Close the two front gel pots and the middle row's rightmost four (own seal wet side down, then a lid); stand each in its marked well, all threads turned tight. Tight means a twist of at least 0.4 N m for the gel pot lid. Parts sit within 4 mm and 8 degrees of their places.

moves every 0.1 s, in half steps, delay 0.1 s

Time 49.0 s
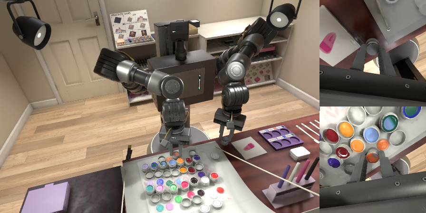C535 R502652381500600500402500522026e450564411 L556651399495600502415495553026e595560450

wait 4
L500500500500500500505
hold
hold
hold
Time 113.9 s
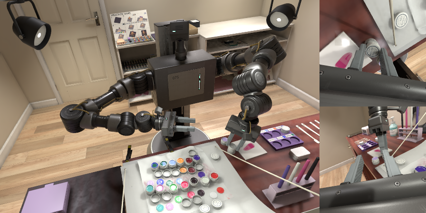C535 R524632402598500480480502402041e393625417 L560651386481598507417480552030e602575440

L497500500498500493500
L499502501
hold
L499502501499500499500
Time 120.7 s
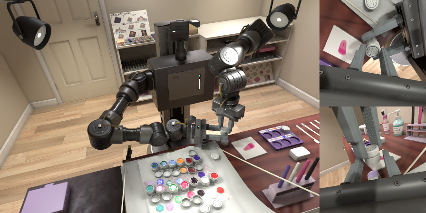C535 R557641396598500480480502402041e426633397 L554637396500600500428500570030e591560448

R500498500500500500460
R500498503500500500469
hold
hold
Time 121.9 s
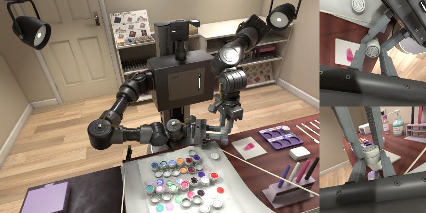C535 R557641396598500480480502402030e426633397 L554637396500600500485500599030e588556452

L501500499500610500500
L499500499500612500500e480480519
L499500499500612500500e485484516
L500500500497612500500e493490510
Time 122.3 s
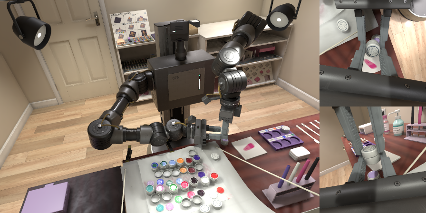C535 R557641395598500480480502402030e426633397 L554637396500600501550500586030e586553455

L500500500499612501500e500498503
L500500500500612500500e503500500
L500500500500610500500e501502499
L500500500499612501500e503500500
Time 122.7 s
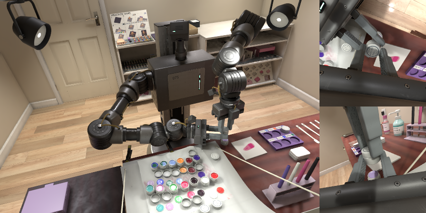C535 R557641396598500480480502402030e426633397 L554637396500600500597500526030e584552456

L500500500499612501500e501500501
L500500500500610500500e501500501
L500500500500610500500e501500499
L500500500500612500500e503498500
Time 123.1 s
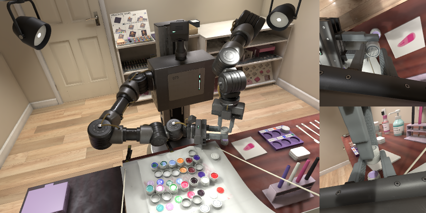C535 R557641396598500480480502402030e426633397 L554637396500600500587500451030e584552456

L500500500500612500500e501498501
L500500500500612500500e503502500
L499500501500612500500e503502500
L500500500500606500500
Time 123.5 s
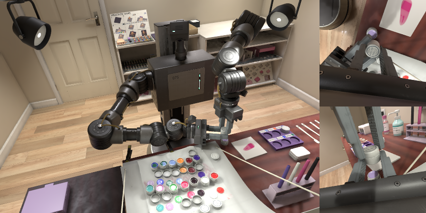C535 R557641395598500479479502402030e427633397 L553637396500600500528500404030e584552456

L501500501500572500500
hold
hold
L500500500
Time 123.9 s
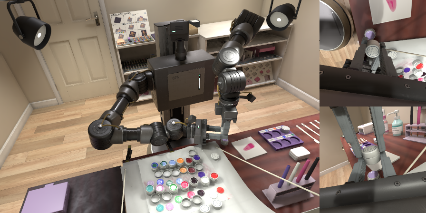C535 R557641395598500478478502402030e427633397 L553637396500600500488500401030e584552456

hold
L500500500500516500500e507504498
L500500500499538501500
L501500501500556500500e504500501
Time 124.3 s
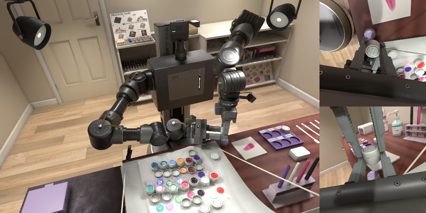C535 R557641395598500478478502402030e427633397 L553637396500600500483500402030e584552456

L501498501500562500500
L499500501500552500500e504502498
hold
L500500500500510500500
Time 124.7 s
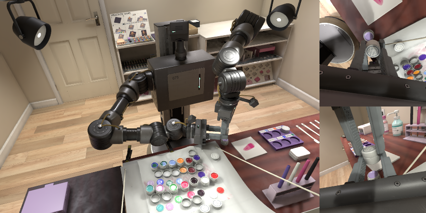C535 R557641395598500479479502402030e427633397 L554637396500600500449500414030e585552456

hold
hold
R501500501500498500514
R501500501
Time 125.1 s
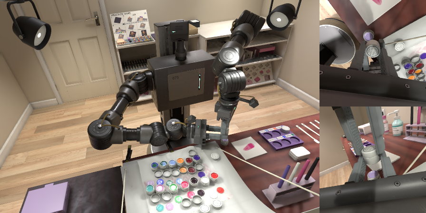C535 R557641395598500479479502402030e427633397 L553637396500600500449500414030e584552456

hold
hold
R497500500500498500500
R480500504
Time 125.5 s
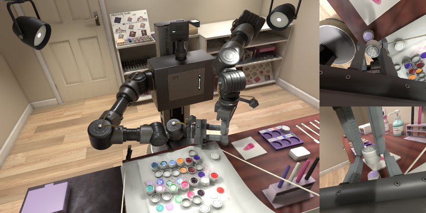C535 R557641396598500480480502402044e427633397 L553637396500600500448500415030e584552456

R461498508
R438490514
R426478516 L501500501500494500500
R423456516 L509500502500456500500
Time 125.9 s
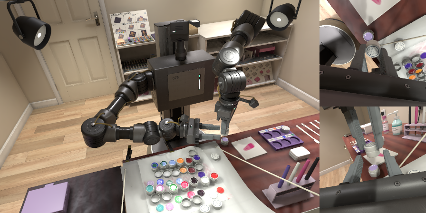C535 R548640397598500480480502402044e419632400 L553637396500600500448500415030e585552456

R424442512e423444543 L521500503500416500500
R434458492 L541502505500394500500
R442486466503500506500 L560504508500390500500
R441510443513506528500 L578504512500390500500
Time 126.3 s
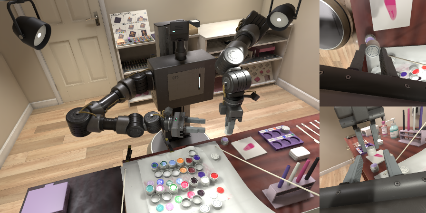C535 R533631398598500480480502402044e403624409 L559637397500600500503500400030e590553454

R433518437524512548486 L591504513500388500500
R429518435528518561500 L601504516500388500500
R426520438531520564500 L606506518500390500500
R422522434533520565500e523396507 L610506516500388500500
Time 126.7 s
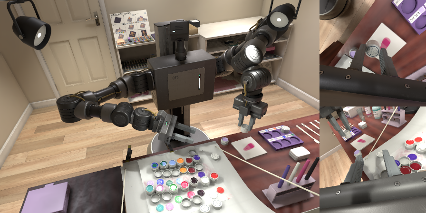C535 R519635385590534475470509405034e395610416 L578638400500600500573500431030e607556455

R421522439533520565500 L610506516500388500500
R419518440532520566500 L604504516501388499500
R419516443532518566500 L597504515501390499500e558512526
R418514442532518566500 L584504512501390499500e542502528
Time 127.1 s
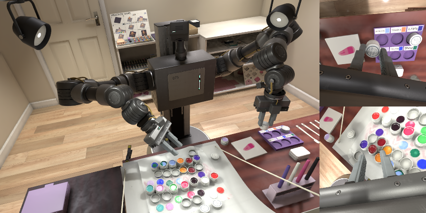C535 R501639371558578478450512414030e405587416 L602639403500600500599500513030e627561461

R418514445532518566500 L571502511500390500500e535504524
R417514446532518566500 L551500509500388500500e525504517
R421514447531516564500e656424477 L536502505500394500500e515502511
R430514452525514550500e642448480 L517502502500432500500
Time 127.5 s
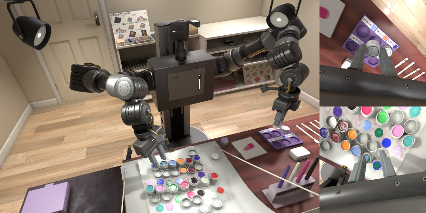C535 R486641361522597491437507422030e422575412 L613640405500600500569501573030e633562465

R443520459514510535500 L504500501500472500500
R463532472507504520500
R482538484
R494526495
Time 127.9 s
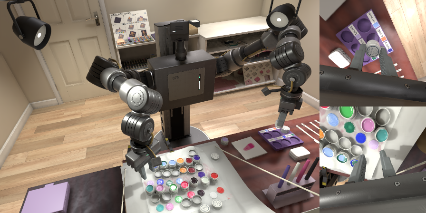C535 R476646354501600500432501427030e443570408 L614640405500600500552500586030e634562465

hold
hold
R501500499
hold
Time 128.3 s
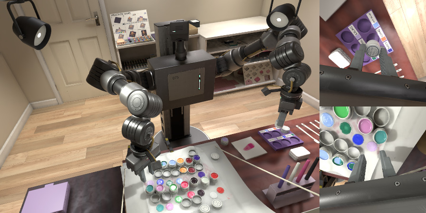C535 R476648354500600500432500427030e442572407 L614640406500600500552500585030e633562465

hold
hold
R501518501 L501522501
R501536501 L501544501
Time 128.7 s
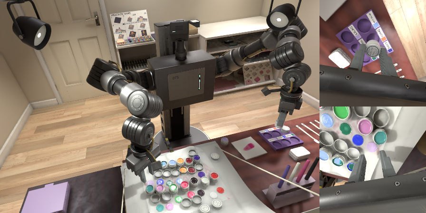C535 R476648354500600500432500426030e443572407 L614640405500600499552501585030e633562465

R500540500 L503552500
R500530500 L501544499
R500518500 L500532500
R500512500 L499524501
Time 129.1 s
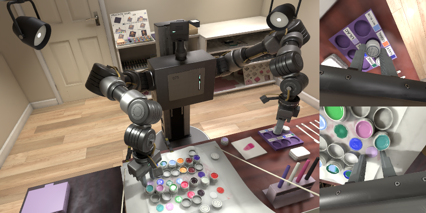C535 R476655354500600500432500426030e441575405 L614650405500600500552500585030e637567463

R500508500
L500504500500500500510
L500500500500500500507
hold
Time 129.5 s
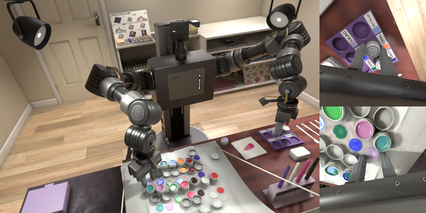C535 R476656354500600500432500426030e441576405 L614652406500600500552500585030e638569462

hold
hold
hold
R500504500501500501497 L500480500
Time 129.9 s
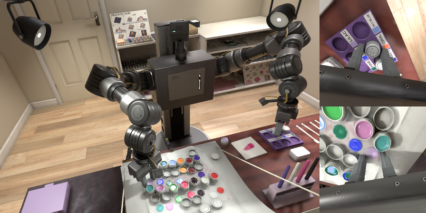C535 R476656354500600500432500426030e441576405 L614652406500600500552500585037e638569463

L499460499
R501504499 L491440498
L481434497504496504500e466464507
R503504497 L464442497515482522500e467478495
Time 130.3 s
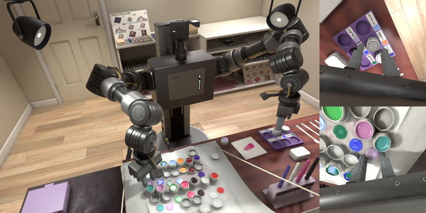C535 R476656354500600500432500427027e441576405 L613643405499600500552501585037e636565464

R504504496 L450458495526466540500e475496483
L440470494532458551500e492518474
L437474492532456554500e506530476
L433478491534456555500e527546479
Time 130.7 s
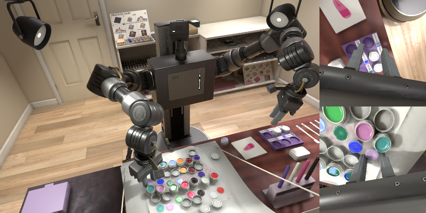C535 R477656353500600500432500427027e442576405 L601634404466593515528495596037e631565460

L433478491532456554500
L434478489532456554500
L434478489534456555500
L436478485534456555500
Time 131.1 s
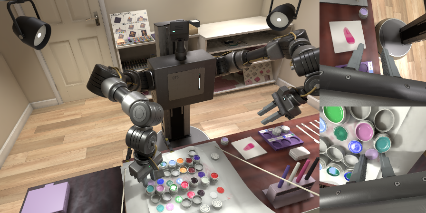C535 R477656353500600500432500426027e442576405 L589630403434573518505481598037e639576458

L437476483532456554500
L441474482532454554500
L442472480532454556500
L445472477532454556500
